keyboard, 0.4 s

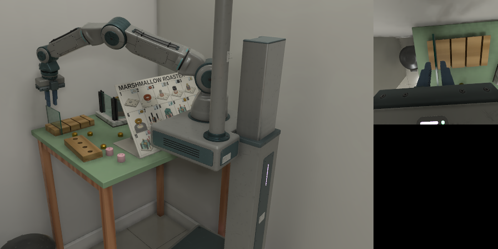R -593 476 1432, -10 99 10, 70 0 71, 18. Base. Camera 617, 1 37 93, 100 -2 0

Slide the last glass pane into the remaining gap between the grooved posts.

> a1 f12 w1
